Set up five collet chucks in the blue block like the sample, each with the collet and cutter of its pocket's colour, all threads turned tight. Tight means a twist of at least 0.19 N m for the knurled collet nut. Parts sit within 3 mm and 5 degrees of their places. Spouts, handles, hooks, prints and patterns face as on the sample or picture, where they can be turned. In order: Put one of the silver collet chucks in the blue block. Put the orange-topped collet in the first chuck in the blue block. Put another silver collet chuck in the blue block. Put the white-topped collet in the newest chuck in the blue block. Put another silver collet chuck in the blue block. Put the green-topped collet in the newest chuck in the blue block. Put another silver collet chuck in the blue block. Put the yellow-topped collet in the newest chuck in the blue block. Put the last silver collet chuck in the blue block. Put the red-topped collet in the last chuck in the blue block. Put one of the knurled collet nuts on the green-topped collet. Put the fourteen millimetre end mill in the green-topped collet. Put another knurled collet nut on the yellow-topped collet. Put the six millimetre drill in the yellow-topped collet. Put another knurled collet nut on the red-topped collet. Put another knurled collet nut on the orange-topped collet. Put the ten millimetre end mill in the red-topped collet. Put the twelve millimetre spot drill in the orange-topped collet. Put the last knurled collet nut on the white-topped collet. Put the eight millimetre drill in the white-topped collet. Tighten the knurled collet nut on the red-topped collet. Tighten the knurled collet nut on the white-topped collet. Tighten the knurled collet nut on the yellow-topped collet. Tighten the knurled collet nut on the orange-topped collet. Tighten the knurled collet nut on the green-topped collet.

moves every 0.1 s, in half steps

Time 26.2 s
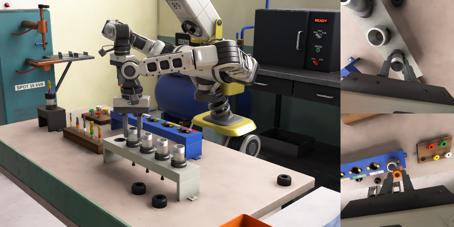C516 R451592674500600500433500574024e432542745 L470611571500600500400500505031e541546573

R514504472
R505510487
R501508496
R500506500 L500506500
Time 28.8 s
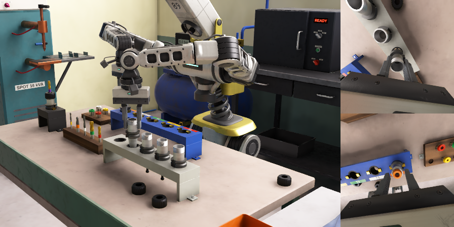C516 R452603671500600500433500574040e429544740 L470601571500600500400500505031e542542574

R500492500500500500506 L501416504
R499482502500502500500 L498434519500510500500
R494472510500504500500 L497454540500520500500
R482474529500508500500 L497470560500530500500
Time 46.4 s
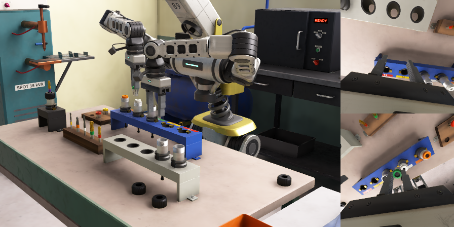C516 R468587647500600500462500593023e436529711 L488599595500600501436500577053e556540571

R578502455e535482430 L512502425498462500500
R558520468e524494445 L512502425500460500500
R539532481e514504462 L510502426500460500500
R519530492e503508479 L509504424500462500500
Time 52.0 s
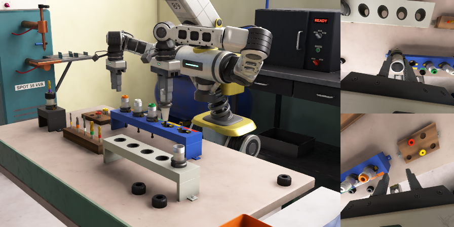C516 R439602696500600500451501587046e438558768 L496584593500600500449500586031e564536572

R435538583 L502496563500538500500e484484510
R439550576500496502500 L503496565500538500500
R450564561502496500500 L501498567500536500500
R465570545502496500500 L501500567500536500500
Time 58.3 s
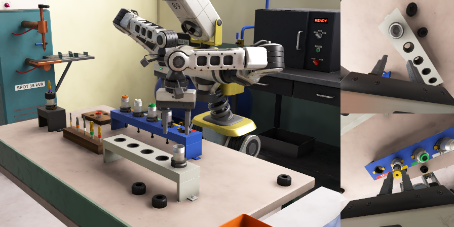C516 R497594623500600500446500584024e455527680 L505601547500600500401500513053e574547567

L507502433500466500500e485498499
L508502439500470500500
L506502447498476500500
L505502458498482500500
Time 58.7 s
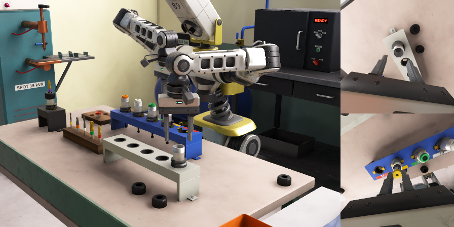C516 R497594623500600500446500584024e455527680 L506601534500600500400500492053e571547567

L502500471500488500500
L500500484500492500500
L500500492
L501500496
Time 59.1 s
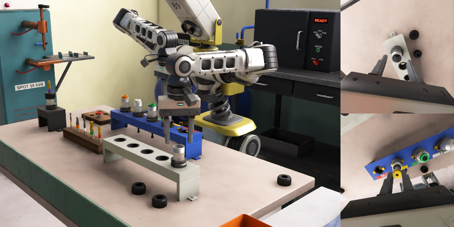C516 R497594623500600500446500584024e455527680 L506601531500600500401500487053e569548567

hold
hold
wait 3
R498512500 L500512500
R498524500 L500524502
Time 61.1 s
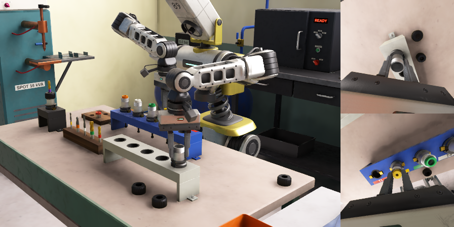C516 R497603623500600500446500584024e453531678 L506612531500600500401500487032e569552566

R500500500 L500470500
L498438500
R500496502 L498418500e492464510
R500494502 L498410500
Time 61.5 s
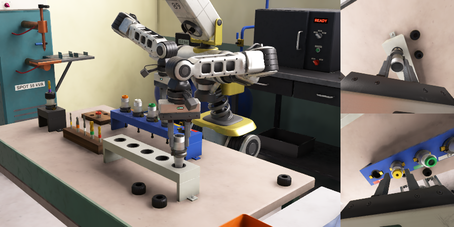C516 R497603623500600500446500584041e453531678 L506601531500600500401500487032e569548567

R500492500500500500505 L501418504500502500500
R498482500 L500436518500510500500
R491470506 L502458534500520500500
R470464519e485480532 L504472552500530500500
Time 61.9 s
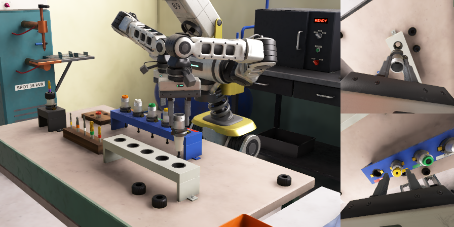C516 R496599623500600500446500584046e453529679 L507588535500600500400500495032e569543569

R444468533 L505478565500536500500
R424484544 L504484571500538500500
R412502555 L504490569500538500500
R409514560 L503492565500538500500
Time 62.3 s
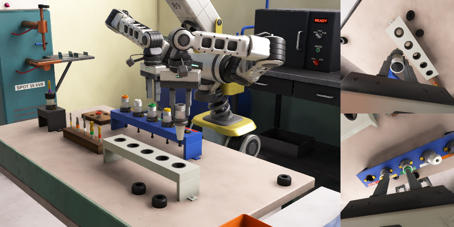C516 R481595632500600500446500584046e444528693 L508585549500600500402500522032e576542569

R412522561e453516581 L504492563500538500500
R414526563e460516583 L504494563500538500500
R416526564 L504496561502536500500
R419526568500500502500 L504494561502536500500
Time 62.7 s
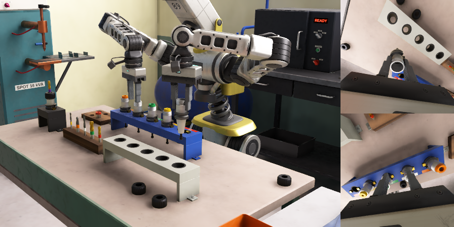C516 R463600646501600500446501584046e434533711 L509585562500600500412500548032e579543570

R422528571 L504494561500538500500e507492504
R424526573 L503496559500538500500e505490505
R425526575 L503496559500538500500
R428528578 L504496561500538500500
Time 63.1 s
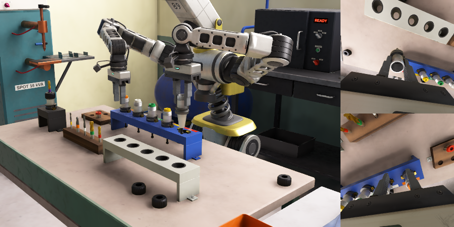C516 R446606661500600500446500584046e429540731 L509584575500600500429500571032e580541570

R430528580e501536594 L504494561500538500500
R433528583e511534592 L504496563502538500500
R437526584 L504498563502538500500
R440528586 L505500565500536500500
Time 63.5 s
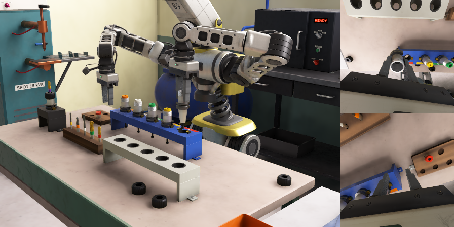C516 R432612679500600500446500584046e431549751 L510584588500600500452500588032e580540571

R442530585 L503500567500536500500
R451534579 L503504565500534500500
R458534569 L503508557500530500500e482486504
R469534554 L504512546500526500500e486488503
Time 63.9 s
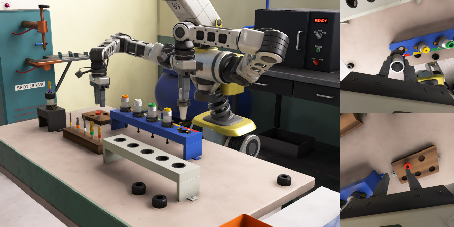C516 R421619696500600500446500584046e437560766 L511586601500600500475500597032e576538571

R478532540 L504516534500520500500e488496501
R488526521 L501514520500514500500e490500500
R494518510 L500510508e494500501
L500504502500502500500
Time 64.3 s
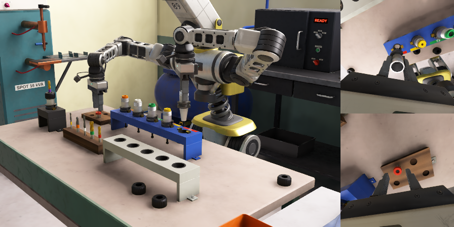C516 R418625702500600500446500584046e440564770 L512589606500600500486500599032e574538571

R500502500 L500500500500502500500
hold
hold
R500500500
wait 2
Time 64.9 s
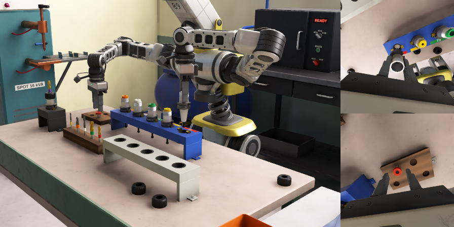C516 R418625702500600500446500584046e440564770 L512590606500600500487500599032e574538571

R500510500 L500508502
R500518502 L500524502
R500520502 L500544500
R500516500500500500460 L502558500
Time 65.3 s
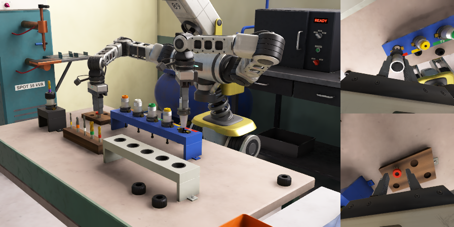C516 R418629702500600500446500584046e440564770 L511597606500600500487500599032e574540570

R500510500500500500460 L502562500e494520491
R500504500500500500460 L500558500e492520492
R500502500500500500476 L500546500e493512496
L500532500
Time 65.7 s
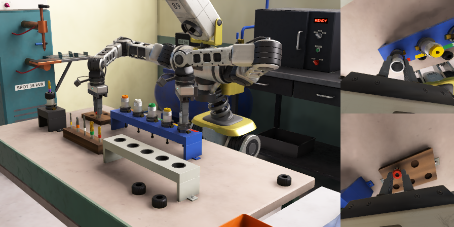C516 R418629702500600500446500584024e439564770 L512609606500600500487500599032e572544568

L500520500
L500514502
hold
L500502502
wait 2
R500488500 L500504500502500500517
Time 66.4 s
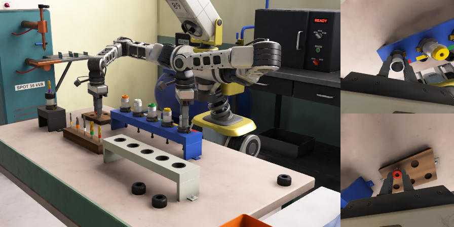C516 R418629702500600500446500584024e439564770 L512611606500600500487500599032e572546568

R500472500
R500452500 L500500500
R503438495
R512424481 L500494500
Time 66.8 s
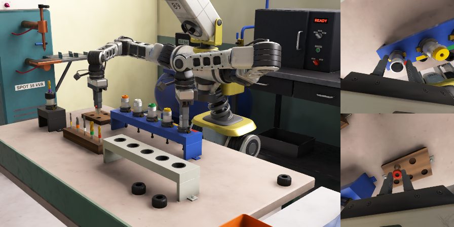C516 R419620701500600500446500584024e440563770 L512611607500600501487499599049e572546568

R522416462 L500492500
R536424440 L500482500
R546442426 L502468500500498500514
R555460418 L503452497500494500500
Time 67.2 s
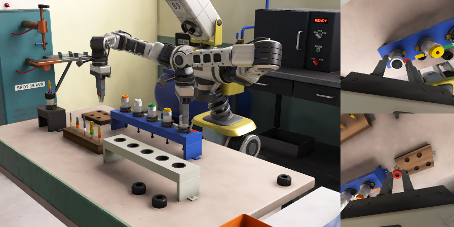C516 R425605690499600500446499584024e435554761 L512607607500600501487499599060e573545568

R560472414 L508442492500488500500
R564482413e481450416 L522452481500480500500
R564486413e488450411 L538472471500472500500
R567486415e493456407 L552494459500468498500
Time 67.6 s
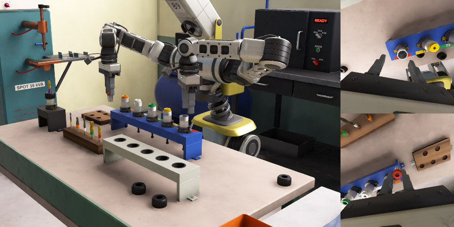C516 R439600671500600501446499584024e430544743 L516598603500600500473500596063e581544569

R569486416e499460406 L558508456500464498500
R571486418e507464404 L557516454500462500500
R572486422e513468405 L556520456500462500500
R575486423e519472405 L554524459500462500500
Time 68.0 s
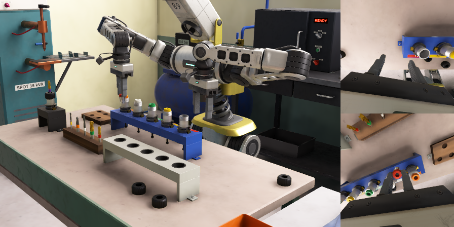C516 R454597654500600501446499584024e431536722 L528601593500600501448499585063e597554571

R575486423e527474405 L550524460500462498500
R577486425e534476408 L548524460500464498500
R579484426e541480411 L548524460498464500500
R580486430e546484414 L549524462498462500500
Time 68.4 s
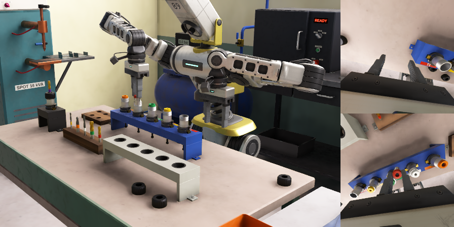C516 R470594637500600501446499584024e438531701 L539606584500600500426500568063e609565576

R583486432e551486418 L547524464500462500500
R583486434e558490421 L547524463500462498500
R586486435e563494424 L547524463500462498500
R586488437e565498427 L547524463500462500500
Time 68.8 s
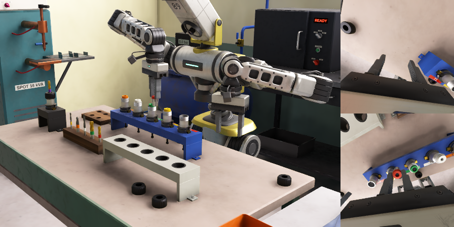C516 R488591623500600501446499584024e450528683 L549611576500600500410500544063e618575583

R587490439e571500432 L547524463500462500500
R582496444e569506441 L547524463500462500500
R573502452e563510451 L547522463500464500500e528514534
R557510464e551512462 L548522460498464499500e528502534
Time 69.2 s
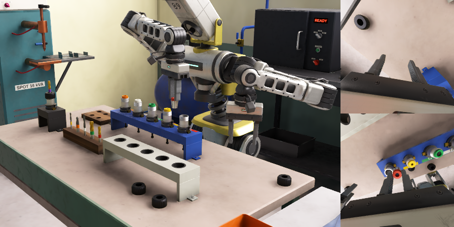C516 R505590611500600501446499584024e465529670 L559616568500600501402499517063e625581591

R543514474 L550524460498462499500e526498533
R525516484 L550526460500462500500e524500531
R511514493 L550526460500462500500e518500527
R501508498 L552526459500462500500e516504525
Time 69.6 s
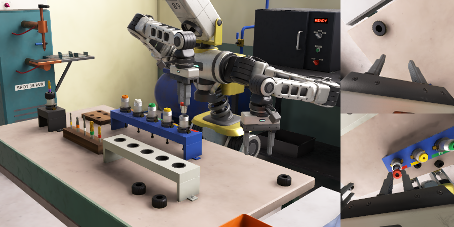C516 R512594607500600500446500584024e471532666 L570622559500600501401500489063e630581597

L554526457498464500500e511506520
L552526459500466498500e510506516
R500500500 L549524462500468498500e504506509
R500500500 L541520466500474500500
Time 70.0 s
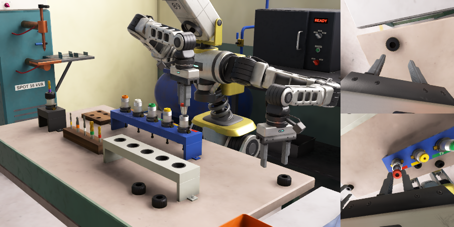C516 R512594607500600500446500584024e471532665 L581627550500600500407501464063e632582600

L533516474500482500500
L521512483498488500500
L512506489498492500500
L507502494
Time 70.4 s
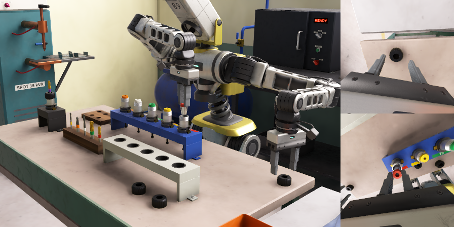C516 R512594607500600500446500584024e471532665 L586630546500600500411500454063e632582601

hold
hold
hold
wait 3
R500512500 L502510500
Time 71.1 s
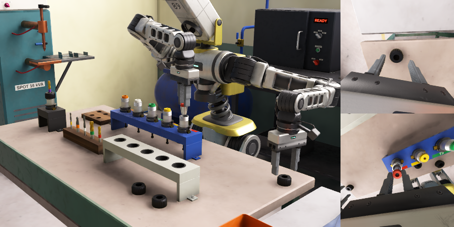C516 R512594607500600500446500584024e471532665 L587630546500600500411500454063e632582601

R500524500 L504520501
R500534500 L505532503
R500536500 L503536503e498506500
R500530500 L500530502
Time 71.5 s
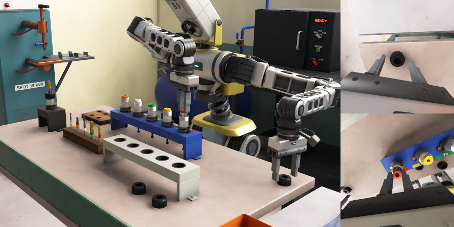C516 R512601607500600500446500584024e470534664 L587636546500600500411500454063e633582602

R500520500 L500520500500498500460
R500510500 L500510500500498500460
L500504500500500500460
L500502500
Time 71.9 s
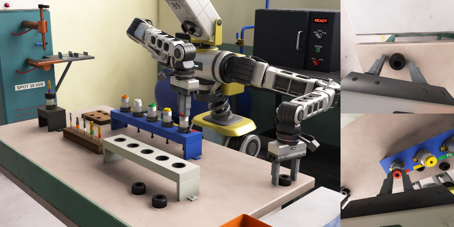C516 R512603607500600500446500584024e470535664 L587638546500600500411500454063e633582602

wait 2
L500500500500500500460
L500500500500500500490
L500500500500500500490
L500500500500500500490
hold
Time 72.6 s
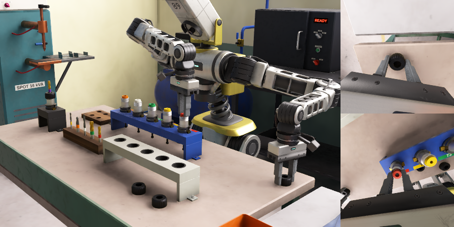C516 R512603607500600500446500584024e470535664 L587639546500600500411500454041e633582602

hold
R500500500500500500516 L498486500
L497468503
R500498500 L481446515
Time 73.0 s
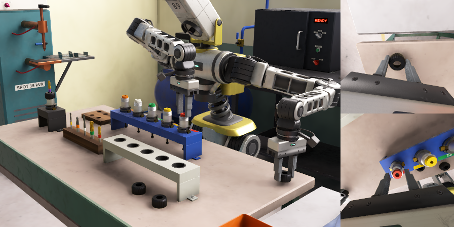C516 R512603606500600500446500584040e470535664 L587636546500600500411500454041e633582602

R500496500 L464432531500498500500e497502495
R500494500 L447432547
R498492500500500500495 L435442556500498500500e492482481
R492486502 L426454562502498500500
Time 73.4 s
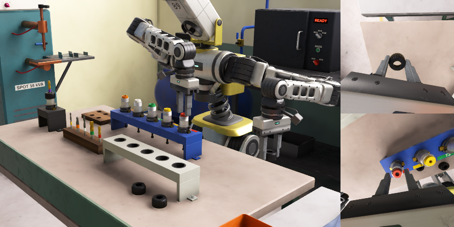C516 R511602607500600500446500584035e470535664 L575621557500600499412500452041e632581600

R480480503 L421462567502496500500
R452482507500498500500 L419466568
R421490514500496500500 L421468567
R401502517500494498500 L419468568502498500500
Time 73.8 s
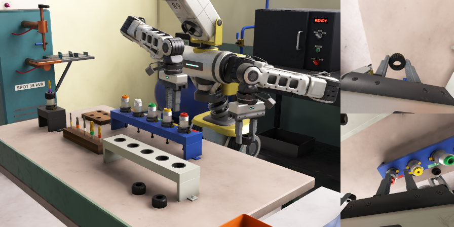C516 R499599609500600500445500583035e463534668 L558614572500600500413500451041e627576592

R393512518500494500500e436506542 L420468570502496500500
R391518519500494500500e440508543 L420468570500496500500
R393518518500492500500 L421468567500496502500
R393520518500492500500 L419468568
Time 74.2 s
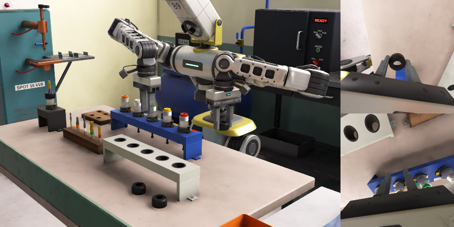C516 R476602613501600500440501580035e449536678 L541607587501600500414500449041e613568579

R393520518500494502500 L419468568502496501500e401444445
R395520518500494502500 L419468568500496500500e390438451
R393518516500494500500 L421468567500496500500e385434465
R393518516500494500500 L419468568
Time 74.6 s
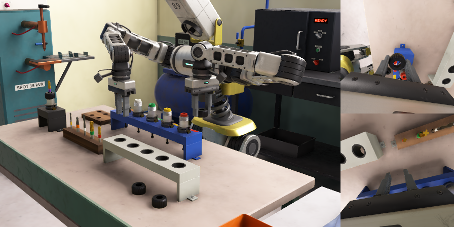C516 R453606617501600500437501577035e440541686 L525600602501600500415501447041e590556568

R395518518500494500500 L419468566500496502500
R404518518500494500500 L419468568
R413516514500496502500 L419468568500496502500
R429512512500496502500 L419468568e391448525
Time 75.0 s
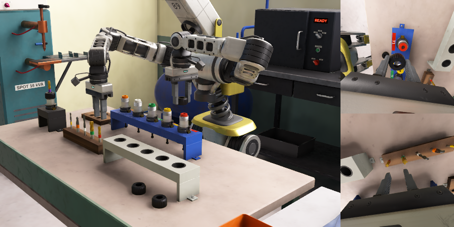C516 R434610620500600500434500575035e434546692 L507593616501600500417500445041e564544568

R445510509 L421468567e397452536
R464506506 L421472567500498500500e401460541
R480504503 L421480567500496500500e404470547
R490502502 L426492562e414480546
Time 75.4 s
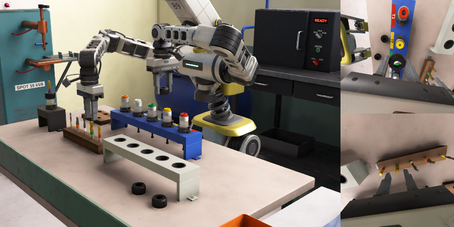C516 R427611622500600500433500574035e433548693 L491588631501600500418501443041e542535578

R496502501500498500500 L435508556500498502500e427492541
L454524539e447502529
R501500498500500500500 L470534523
L486530509
